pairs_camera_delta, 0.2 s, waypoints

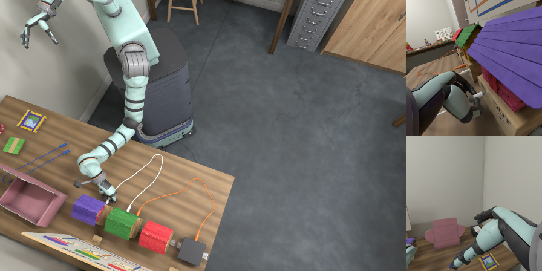R -616 -349 975, 17 94 29, -87 28 -40, 81, tips 13 -10 103, 18 89 104, 3 90 105. L -423 295 1150, -18 78 60, -93 -33 16, 1, tips 15 -28 90, 15 -47 92, 5 -38 52. Base. Camera 1210, 0 -38 -92

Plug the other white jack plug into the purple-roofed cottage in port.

R: position x=-1 y=+2 z=+0 | L: position x=-2 y=+3 z=+0 rotation rx=+0.1 ry=+0.0 rz=+0.1 grip=+3 thumb thumb_x=+0 thumb_y=+2 thumb_z=+0 index index_x=+0 index_y=-2 index_z=+0 middle middle_x=+0 middle_y=+0 middle_z=+0 | base forward=+0 left=+0 turn_left=+0.0
